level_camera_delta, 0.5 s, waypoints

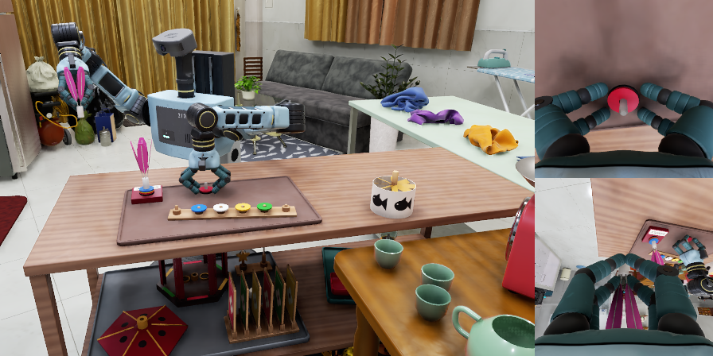R -522 250 1166, 27 79 -55, 90 0 44, 0, tips 19 -5 130, 19 9 130, -19 10 132, -19 -11 132. L -171 488 1095, 0 100 0, -100 0 -7, 35, tips 19 26 110, 19 -25 109, -19 -25 109, -19 25 110. Base. Camera 1332, 0 37 93, 100 0 0

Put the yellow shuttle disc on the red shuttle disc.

R500500500500500500500t500503499i500497498m500492497r500508497 L511463486500500500499t500500500i500499500m500499500r500500500
